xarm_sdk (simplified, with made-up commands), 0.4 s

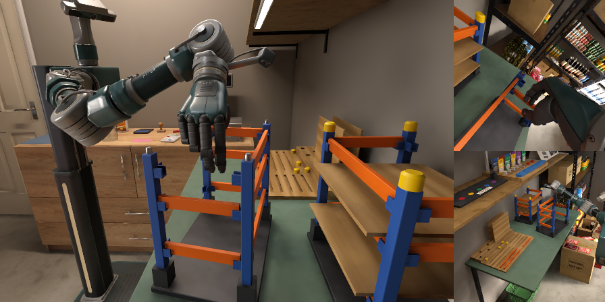R 586 -557 251, 3 -4 -100, -5 -100 4, 13, tips 15 33 125, 24 61 125, 6 61 126, -10 41 66, -21 39 59. Base. Camera 629 -951 400, -7 95 -31, 100 6 -2
arm.set_servo_cartesian([586.5, -557.4, 251.4, 177.7, -1.9, -2.8])
arm.set_gripper_position(116)
arm.move_thumb(14.9, 32.9, 124.8)
arm.move_index(23.8, 61.1, 125.2)
arm.move_middle(5.9, 61.0, 125.5)
arm.move_ring(-10.0, 40.8, 65.6)
arm.move_little(-21.3, 38.7, 59.2)
base.move(0.0, 0.0, 0.0)

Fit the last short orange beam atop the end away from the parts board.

arm.set_servo_cartesian([617.1, -508.2, 281.8, 176.3, -8.5, 15.7])
arm.set_gripper_position(118)
arm.move_thumb(14.2, 33.3, 124.8)
arm.move_index(23.7, 60.7, 125.2)
arm.move_middle(5.8, 61.0, 125.5)
arm.move_little(-20.9, 38.7, 58.8)
base.move(0.0, -0.2, 0.0)
